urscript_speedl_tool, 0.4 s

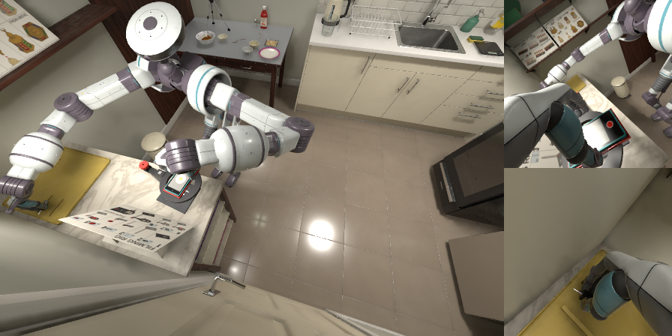R -1141 906 296, 0 100 0, -100 0 3, 12, tips 22 42 153, 33 74 154, 10 74 154. L -300 619 343, -5 100 3, 90 6 -43, 89, tips 22 -3 154, 29 -113 155, 6 -113 155. Base. Camera 1826, -2 87 50, 100 3 0

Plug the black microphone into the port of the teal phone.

speedl(in_tool([-0.013, -0.016, 0.001, 0.00, 0.00, 0.10]), a=5) # right
rq_move(255) # right
set_thumb([0.000, 0.000, 0.000]) # right
set_index([0.000, 0.000, 0.000]) # right
set_middle([0.000, 0.000, 0.000]) # right
speedl(in_tool([0.000, 0.000, 0.000, 0.00, 0.00, 0.00]), a=5) # left
rq_move(65) # left
set_thumb([0.000, 0.000, 0.000]) # left
set_index([0.000, 0.000, 0.000]) # left
set_middle([0.000, 0.000, 0.000]) # left
set_base([0.000, 0.000, 0.000])
